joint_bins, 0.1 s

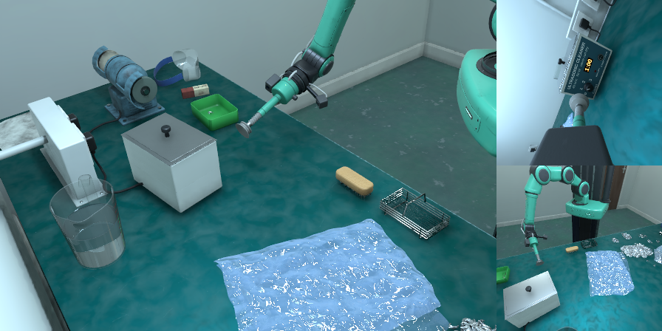R joints 26 54 19 86 -85 -69 88, 614 10 109, 59 74 -31, 15 -48 -86, 40. Torso joints 678. Camera 382 946 704, 19 -79 -59, -98 -18 -8

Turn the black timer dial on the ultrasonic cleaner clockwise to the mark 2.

129 137 125 118 124 123 135 255 128
